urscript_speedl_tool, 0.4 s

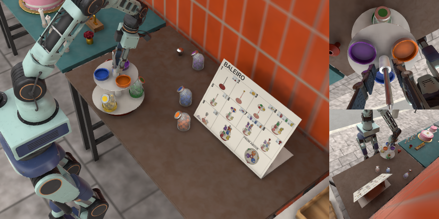R -203 1234 1341, -33 94 -11, 35 1 -94, 42. Base. Camera 1463, 0 75 66, 100 0 0

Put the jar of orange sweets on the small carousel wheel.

speedl(in_tool([0.078, 0.056, -0.066, 0.04, 0.09, 0.14]), a=5)
rq_move(178)
set_base([0.000, 0.000, 0.000])
